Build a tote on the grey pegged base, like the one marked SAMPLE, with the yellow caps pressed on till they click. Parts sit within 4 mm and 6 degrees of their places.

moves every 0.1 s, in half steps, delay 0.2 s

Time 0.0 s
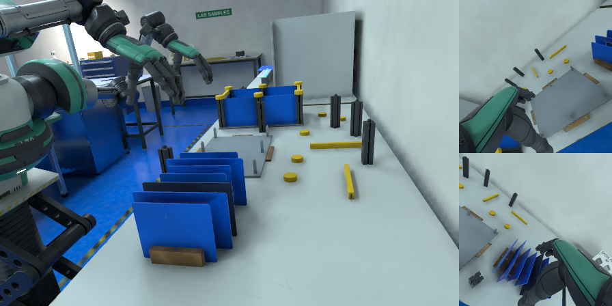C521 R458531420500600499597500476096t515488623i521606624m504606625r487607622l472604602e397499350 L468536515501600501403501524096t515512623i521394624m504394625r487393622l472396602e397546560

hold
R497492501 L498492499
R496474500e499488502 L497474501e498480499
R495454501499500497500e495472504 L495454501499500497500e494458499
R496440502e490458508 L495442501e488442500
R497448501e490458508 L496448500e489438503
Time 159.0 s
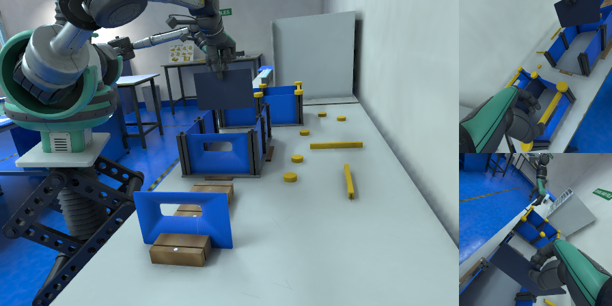C521 R493534498507600505523494597000t515539624i524554625m507552625r490543556l478542551e454481394 L487545607501600499420501560026t515474624i523433626m506433625r490460566l479461559e388508612

hold
hold
R501502498499496497500
R503504499498494496500
R503506499499492495500
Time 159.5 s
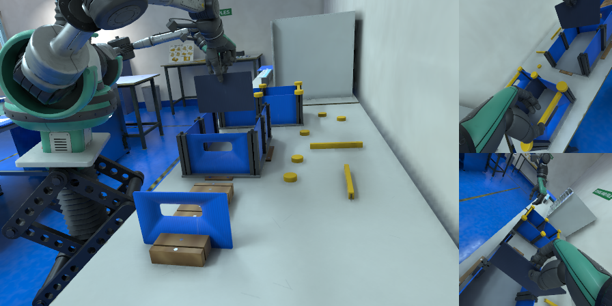C521 R494534498507600505522493597000t515539624i524554625m507552625r490543556l478542551e454482394 L487545607501600498420501560026t515474624i523433626m506433625r490460566l479461559e388508612

R502506501499492495500
R500506500498494496500
R500506500
R500506500
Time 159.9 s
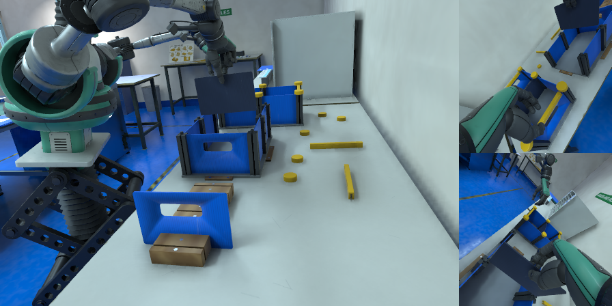C521 R494535498511599504517494598000t515539624i524554625m507552625r490543556l478542551e455483394 L487545607501600498420501560026t515474624i523433626m506433625r490460566l479461559e388508612

R500508500
R500510500
R498512499
R498512499
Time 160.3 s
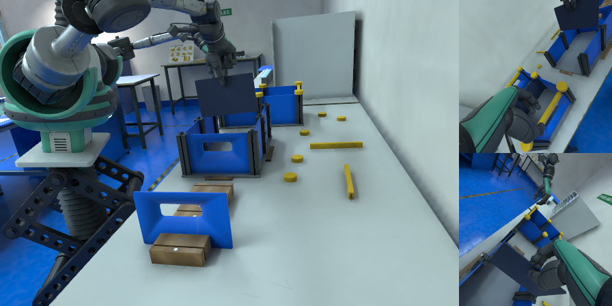C521 R494537498511599504516494599000t515539624i524554625m507552625r490543556l478542551e455483394 L487545607501600498420501560026t515474624i523433626m506433625r490460566l479461559e388508612

R500510500
R497506501
R495502501
R497502501502500504500
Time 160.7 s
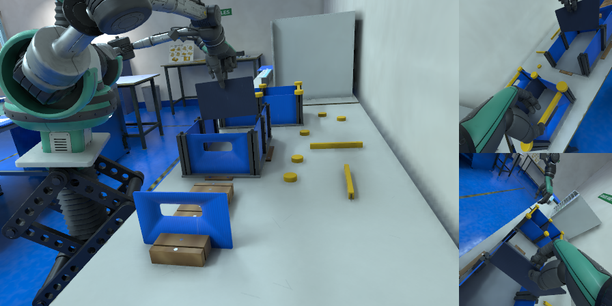C521 R494539498511599504516495598000t515539624i524554625m507552625r490543556l478542551e456484394 L487545607501600498420501560026t515474624i523433626m506433625r490460566l479461559e388508612

R504506498503500507500
R509510496502500508500
R511510497502500508500
R507506500
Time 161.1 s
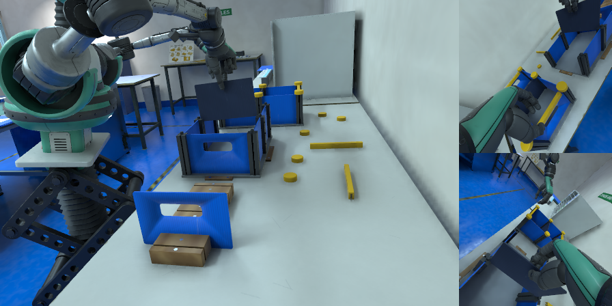C521 R494540498508600505516494598000t515539624i524554625m507552625r490543556l478542551e457486394 L487545607501600498420501560026t515474624i523433626m506433625r490460566l479461559e388508612

R503502499
hold
hold
R498512499e499496502
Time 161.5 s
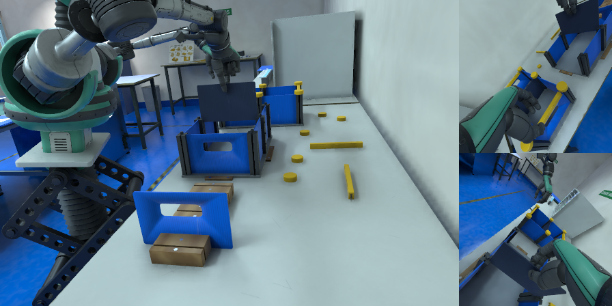C521 R495542498505600506517494598000t515539624i524554625m507552625r490543556l478542551e457487394 L487545607501600498420501560026t515474624i523433626m506433625r490460566l479461559e388508612

R498530499
R498548499
R498562499
R498574499e513518510
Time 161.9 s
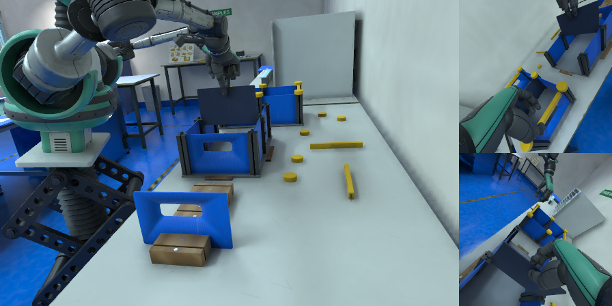C521 R495547498505600506517494598000t515539624i524554625m507552625r490543556l478542551e458488394 L487545607501600498420501560026t515474624i523433626m506433625r490460566l479461559e388508612

R500578500
R500572500
R500562500
R500544500
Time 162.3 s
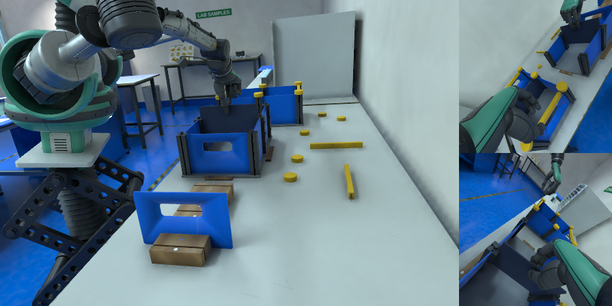C521 R495562498505600506517494598000t515539624i524554625m507552625r490543556l478542551e460492396 L487545607501600499420501560026t515474624i523433626m506433625r490460566l479461559e388508612

R500526500
R498510499
hold
R500500500
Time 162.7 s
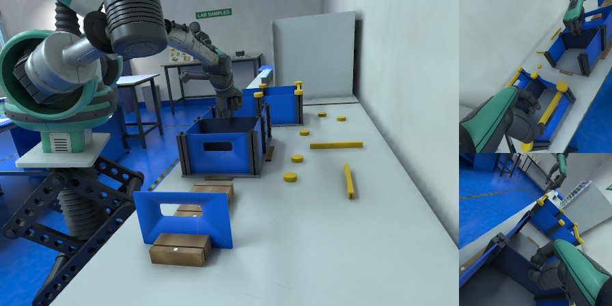C521 R495569498505600506517494598000t515539624i524554625m507552625r490543556l478542551e462495397 L487545607501600499420501560026t515474624i523433626m506433625r490460566l479461559e388508612

R500500500
Rt500506498i499498500
R500498500t500502499i500499500m500499499
R500496500t500499500i500501500m500501500
R500496500t500499500m500501500
R500494500t500498500i500502500m500502500
Rt500497500i500503500m500503500
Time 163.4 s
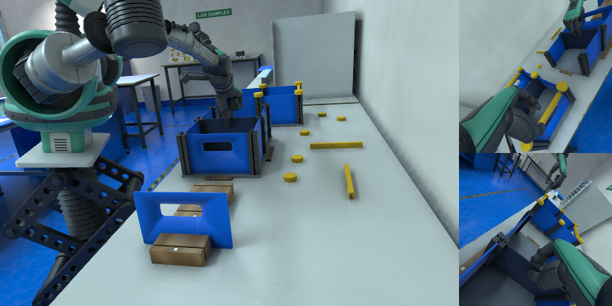C521 R495569498505600506517494598002t515538624i524554625m507553625r490543556l478542551e462495396 L487545607501600498420501560026t515474624i523433626m506433625r490460566l479461559e388508612

Rt500495500i500506500m500507500r500499501l500499501
Rm500507500r500499502l500500503
Ri500504500r500498506l500499504
R498496499r500499504l501498506
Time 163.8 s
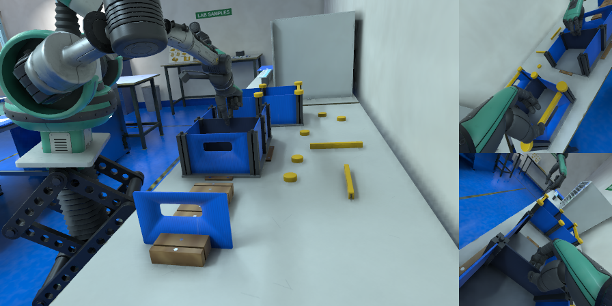C521 R495568498505600506517494598010t515534624i524559625m507558625r490543556l478542551e462494396 L487545607501600498420501560026t515474624i523433626m506433625r490460566l479461559e388508612

R498480499m499501500r500499507l501498503e496488500
R499462495r500499505l500499502e489482491
R494444475r500499504l500500502e478482475
R488438451t500498500i500502500m500502500r500500502
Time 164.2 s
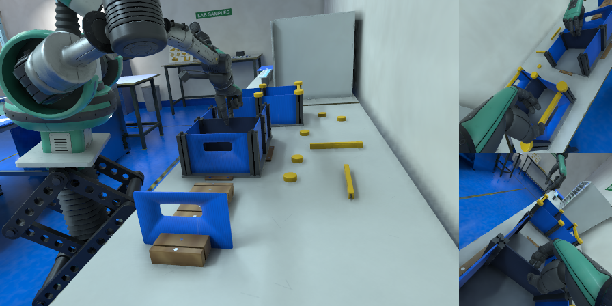C521 R495566498505600506517494598015t515532624i524561625m506562625r490541563l478540557e461492396 L487545607500600498420501560026t515474624i523433626m506433625r490460566l479461559e388508612

R481454414499500502500
R476478385499502502500m500501500
R470494368l501499501e410540397
R468500362499502502500e399550404
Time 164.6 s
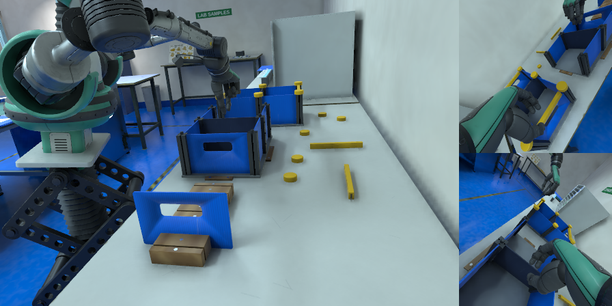C521 R493556485505600505517494598018t515531624i524563625m506563625r490540566l478540559e450494381 L487545607501600498420501560026t515474624i523433626m506433625r490460566l479461559e388508612

R468502362e389564413
R468504362500502504500e384574428
R468504362
R469504360
